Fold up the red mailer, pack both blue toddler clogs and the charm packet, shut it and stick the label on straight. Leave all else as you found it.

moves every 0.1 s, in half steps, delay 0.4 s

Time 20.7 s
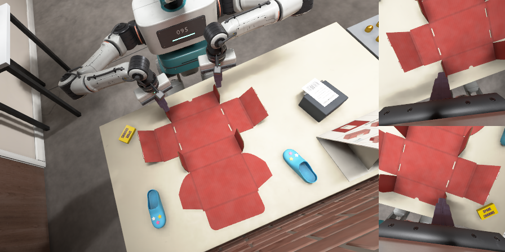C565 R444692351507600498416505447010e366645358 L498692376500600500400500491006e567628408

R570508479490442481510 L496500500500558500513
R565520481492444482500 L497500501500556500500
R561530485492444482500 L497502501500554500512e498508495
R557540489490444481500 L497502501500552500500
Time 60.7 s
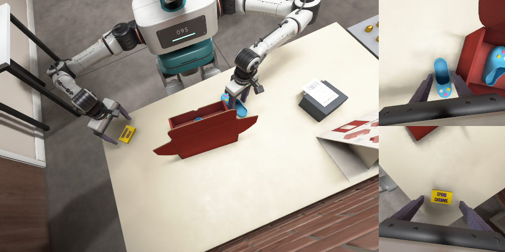C565 R389702334500600500460500409115e336656384 L517710359492599494422490438059e578645413

L500498500500500500475
hold
hold
hold
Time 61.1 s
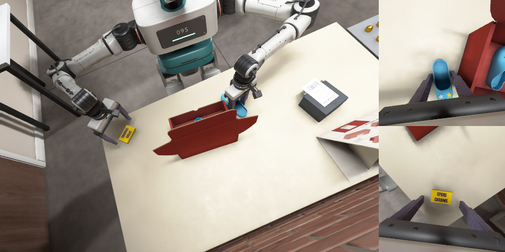C565 R389702334500600500460500409115e336656384 L516715358492599494422490438059e578648413

hold
hold
hold
hold
hold
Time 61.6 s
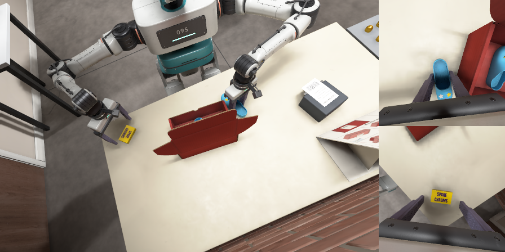C565 R389702334500600500460500409115e336656384 L516715358492599494422490438047e578648413

hold
L500498500500500500494
L504484501
L507464503
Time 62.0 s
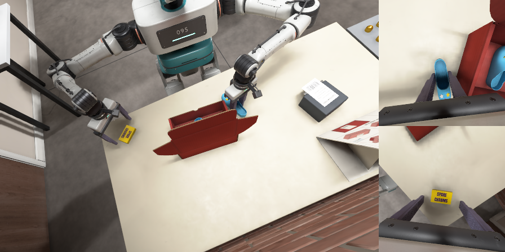C565 R389702334500600500460500409115e336656384 L516715358492599494422490438038e578648413

L509438504e502466511
L510416502
L512404502
L511412504
L506446502
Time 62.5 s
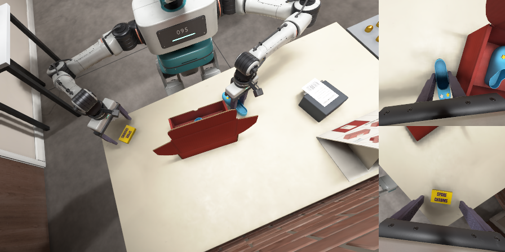C565 R389702334500600500460500409115e336656384 L517711359492599494422490438037e578646413

L500482500
hold
L500500500
R500506500500500500491 L496500494500502500500
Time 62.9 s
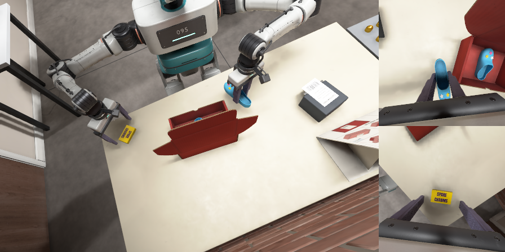C565 R389702334500600500460500409115e336656384 L520692359492599493422489438037e578638416

R500534500 L469498463502514494500
R500564500500500500486 L441494429502528488500
R498568499 L428492413504534484500
R499550502500500500476 L427492411501534485500e385480420
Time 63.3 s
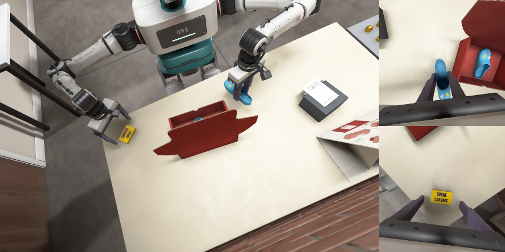C565 R389702334500600500460500409115e336656384 L520690359492599494422490438037e577637416

R501524503 L427492411500534487500e376484432
R500506500 L431492416500532487500e375492445
L458496448499520491500
R500504500500500500496 L485498482
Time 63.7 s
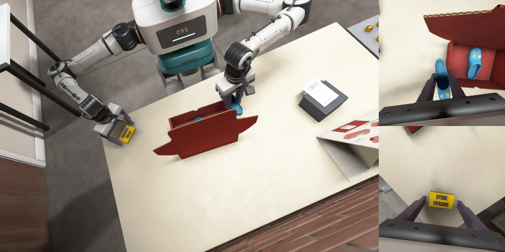C565 R389713334500600500459500409101e335658386 L509689347498600498412497452037e563635401

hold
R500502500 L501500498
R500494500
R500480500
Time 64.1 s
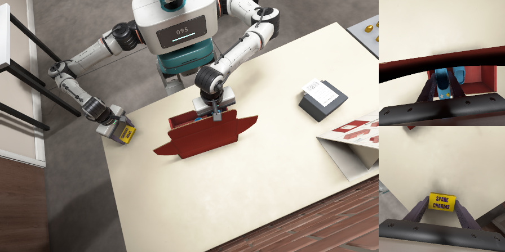C565 R389715335500600500460500409079e335658386 L496687331506600499404506472037e538633389

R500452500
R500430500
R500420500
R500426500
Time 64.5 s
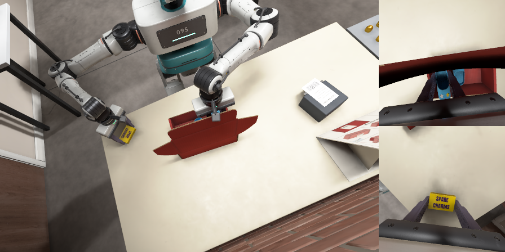C565 R389715335500600500460500409079e335659386 L496687330506600498404505472037e538633389

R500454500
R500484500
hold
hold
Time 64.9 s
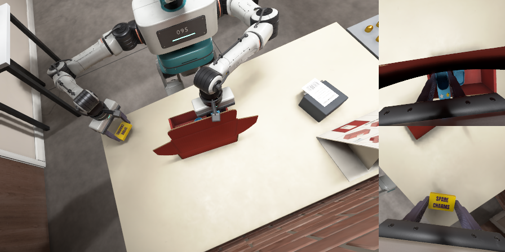C565 R389702335500600499460499408080e336656384 L496687330506600498404505472037e538633389

L500522500
L500548500
L500566500
L500570500
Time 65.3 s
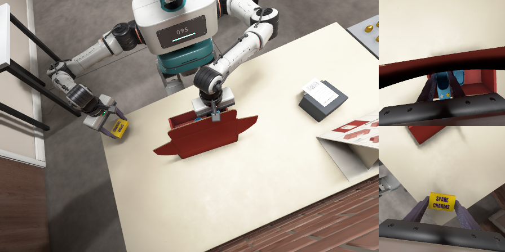C565 R389696335500600500460500409079e337655382 L496687330506600498404505472037e538633389

L499574502
R507500498500498500500 L500572500e510530497
R548496492500486500500e522490470 L500558500e505522498
R590490487498474499500 L500538500500500500523e504516500
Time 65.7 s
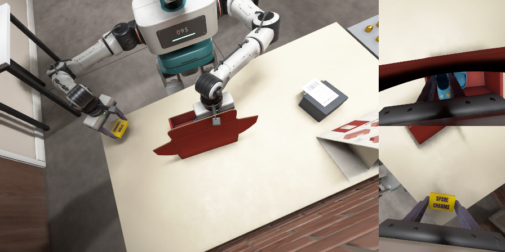C565 R389696335500600500460500409079e337655382 L496696330506600498404506472037e540637388

R611488484497470501500 L503518499
R612490486498470499500e569476434 L500504500
R612490486496470499500e570470443
R612488486496470499500e575464449 L499496502
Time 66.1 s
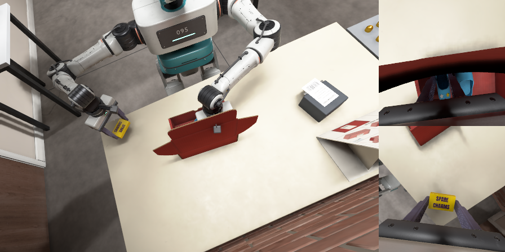C565 R393696334500600500464500407079e339655380 L496711331506600498404506472037e542644387

R613490484498470499500e580468453 L500476500
R611488484496470499500 L498448499
R610490486496470499500 L496414500
R610490486496470499500 L497392503499506502496
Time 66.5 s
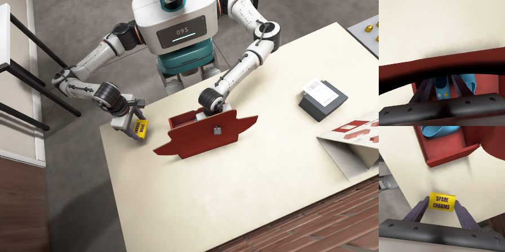C565 R417693331499600498486498401079e354650365 L496713330507600498404506472060e542645387

R610490486496470499500 L517398511497524503500
R604490485496472499500 L544420521493542506492e556462534
R566494490498482499500 L559442526491554507500
R522496498 L562458528490558509495
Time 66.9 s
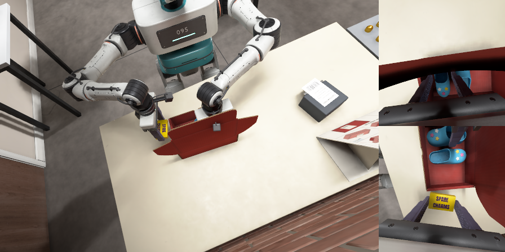C565 R441691328500600497509497400079e374644355 L495702330506600498404506472060e541640388

L560466527490560509500
R498500499 L562466528491560507496
L562466528491560507500
L562468528491560507496
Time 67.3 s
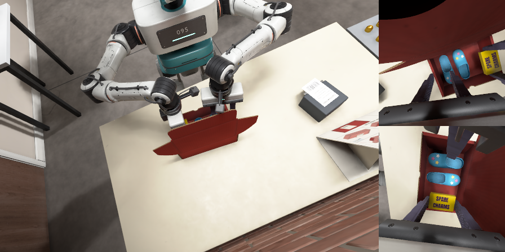C565 R462689325500600495528496404079e393642351 L503684334501600492400501499052e551632395

L562468528491560507500e550510549
L562466528491560507496
L562466528491560507500
L562468528490560509495
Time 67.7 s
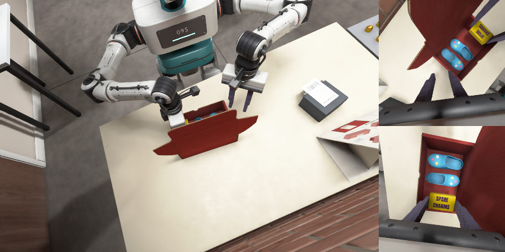C565 R462689325501600495528495404079e392642351 L517676340489598486410496543043e568635405

L563466526488560508500
L559468524489556507500
L537480516494536504500
hold
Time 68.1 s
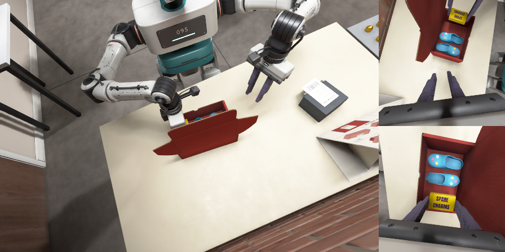C565 R462689325501600495528495404079e392642351 L530669346477596486438496579035e577638415

hold
hold
R500522500 L488508453504500489503e463468463
R497546501e487518500 L478514404505500481505e424448424
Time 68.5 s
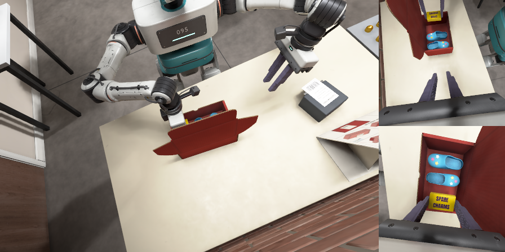C565 R462689325501600495528495404079e392642351 L542663351466594490472500596030e581640419

R494562498e488524498 L471514389506500479500
R498562499501498498500e491528496 L477514397503498480500
R502566501e488532498 L484510428502498484500
R500570500 L492504465
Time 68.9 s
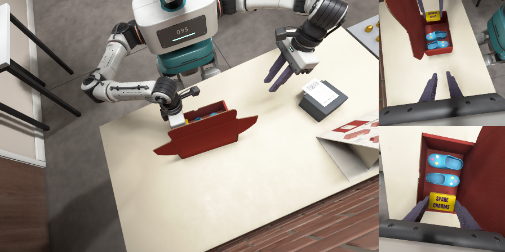C565 R462690325501600495528495404079e392643351 L541663348469595492473499596030e578637416

R500562500
R501546503500500500510
R500526500
hold
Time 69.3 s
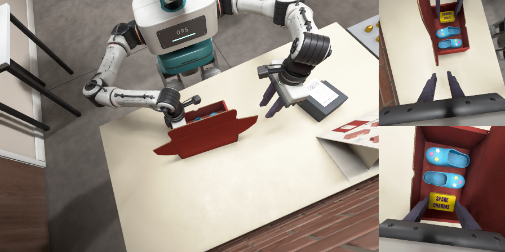C565 R461705325501600495528495404079e390649350 L536666328482598496472499596035e556630399

R500502500
hold
hold
hold
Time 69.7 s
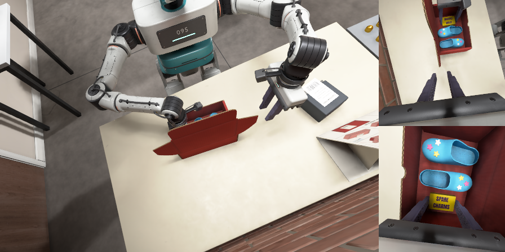C565 R461715325501600495528495404089e389654350 L536666326483598495472500596035e555630398

R500484500
R500456500
R501422503
R500392504500500500490e511444504
R503374503496500499500e510436508
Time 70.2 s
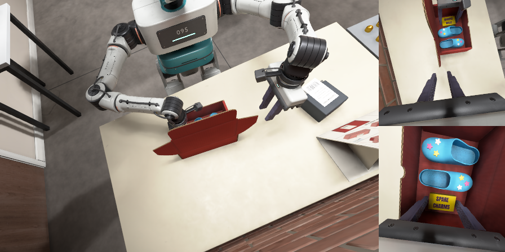C565 R461715325501600495528495404089e389654350 L536666326483598495472500596035e555630398

R508370501491502495475e508432512
R515374501488502491500e506428517
R519374501483502487483e503430520
R521374501482502485500e502432524
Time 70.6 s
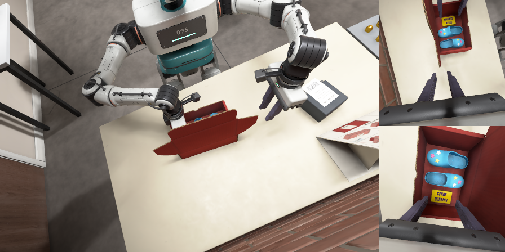C565 R461696325502600495528494404089e390647351 L536666326483598495472500596035e555630398

R521374501482502485484e505436526
R524376498480502484500e514442526
R532378495478504483482e520446527
R549394478478504483500
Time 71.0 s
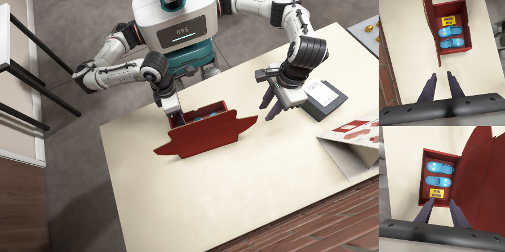C565 R465668326510598484526482405049e391632354 L536666326483598495472500596035e555630398

R573420459478502483485
R593452441478502483500
R603476430478502483500
R577492443483502487500
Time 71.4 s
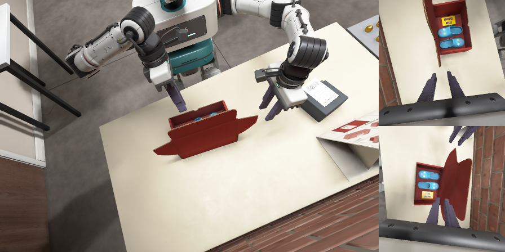C565 R471641325521593470521465408015e394619360 L536666326483598495472500596035e555630398

R536500473
hold
R501502498
hold
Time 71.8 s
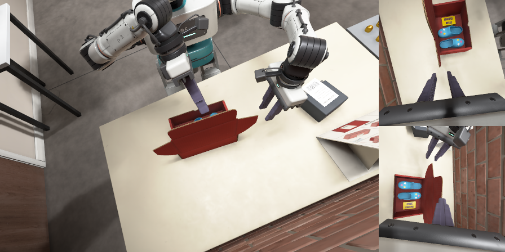C565 R490631313530585456515451414000e408614363 L536666326483598495472500596035e555630398

hold
hold
L482510496500500500495
L466520489500500500490
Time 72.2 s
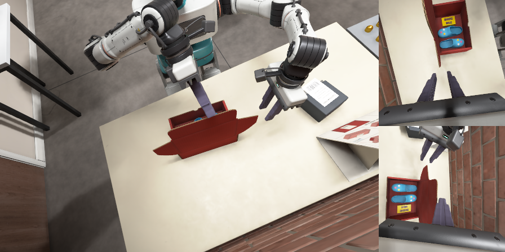C565 R493631311531583454513448415000e411615363 L536666326483598495472500596035e555630398

L456524486
L460520487502500501466
L476512491
hold
hold
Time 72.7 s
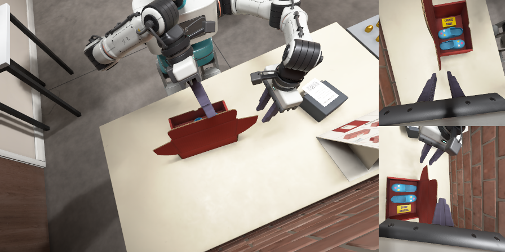C565 R493631311532583454513448415000e411615362 L532668325483598495472500596035e554631397

R505504498 L500502500
R530526488
R553548479
R543544499e520512497
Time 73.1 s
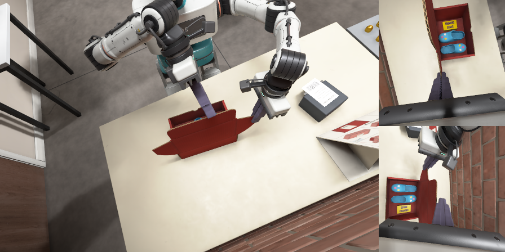C565 R493631311532583454513448415000e411615362 L527671323483598496472499596002e551632395

R517526528
R497514548
R488516555
R486528555
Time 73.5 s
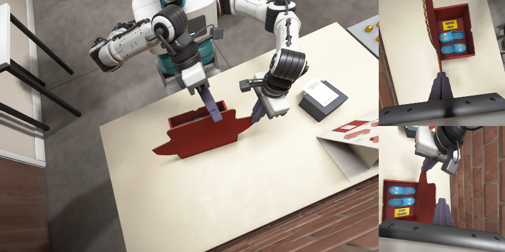C565 R499636308532583455514449415000e416617362 L527671323483598496472499596002e551632395

R487538551
R489550541 L501502498502498501500
R491560531e474518488
R494568515e479522488
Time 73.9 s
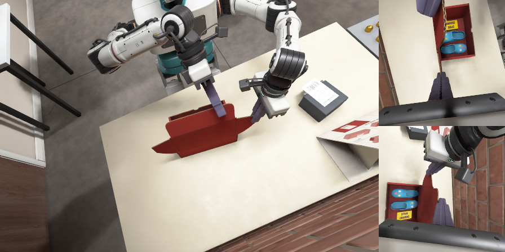C565 R499640317532583453513448416000e412618361 L527671323483598495473500596002e552632395

R497568501e486526486
R502564488
R504550484
R500500496
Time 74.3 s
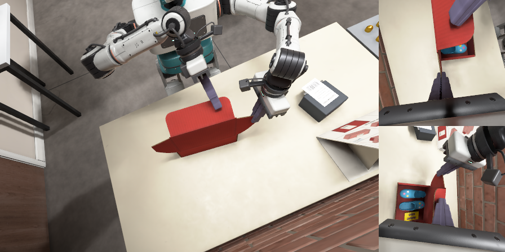C565 R497649326532582453513447416000e405620359 L527671323483598495472500596002e551632395

R495448507
R498416493
R495414473502500501510
R457440460509498504508e491480512 L500502500
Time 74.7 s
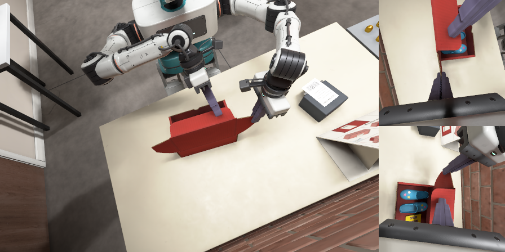C565 R497660325532583454513448416000e403625356 L527671323483598496472500596002e551632395

R414468457517496506511e459494502
R388488456521496506500e445508494
R385498459521496506510e445512494
R384502461522496508500e454510498
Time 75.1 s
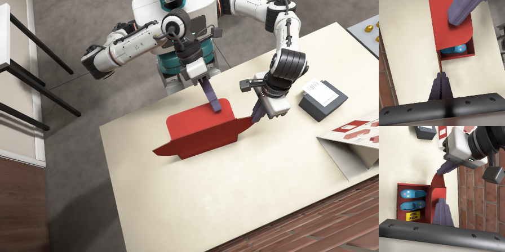C565 R497646323531584455514449415000e407620359 L527671323483598496472499596002e551632395

R384504463522496510517
R386516462522496510500
R394534458524496509505
R407560457524496509500
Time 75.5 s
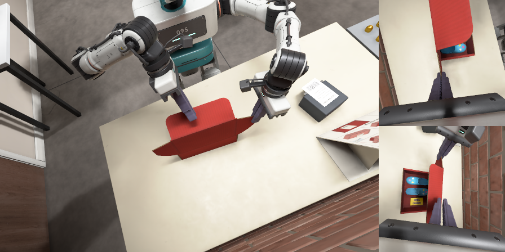C565 R475642314529590469518463409006e396620359 L527671323483598496472499596002e551632395

R422582458522496510506
R430594459522496510500
R439590462520496510500
R464556476512498507500
